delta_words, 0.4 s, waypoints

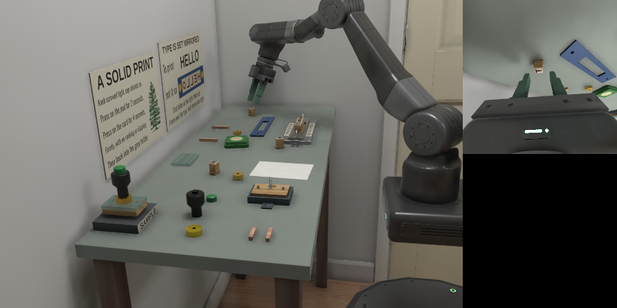R 63 377 1654, -35 92 -17, 42 0 -91, 40. Base. Camera 441, -2 33 94, 100 6 0

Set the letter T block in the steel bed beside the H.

R left 4 down 34 away 2 tipaway 0 B500500500
